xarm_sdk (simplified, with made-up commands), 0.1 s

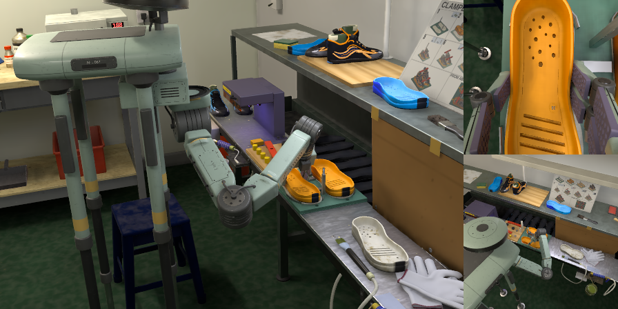R 559 15 45, -9 46 -88, 98 20 0, 64. Base. Camera 203 -1673 859, 8 92 -38, 99 -11 -5
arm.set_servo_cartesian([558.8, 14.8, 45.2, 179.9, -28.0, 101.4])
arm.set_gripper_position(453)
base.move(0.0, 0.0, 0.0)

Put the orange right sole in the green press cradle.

arm.set_servo_cartesian([558.9, 14.7, 45.1, 179.9, -28.0, 101.4])
arm.set_gripper_position(624)
base.move(0.0, -0.2, 0.0)
